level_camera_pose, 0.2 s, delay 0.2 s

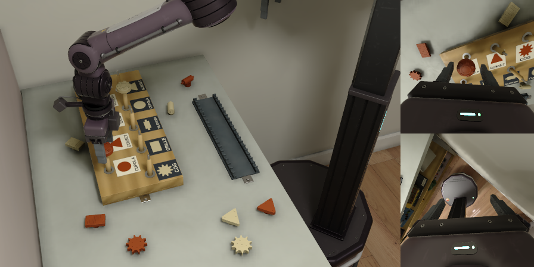R 235 799 1444, 0 100 0, 48 0 88, 110. L -236 873 865, 0 100 0, 9 0 100, 64. Base. Camera 1788, 0 69 72, 100 0 0
R559700611500600500548500588110 L441718466500600500509500600064 B500500500

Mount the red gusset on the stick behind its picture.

L442714466500600500509500600064
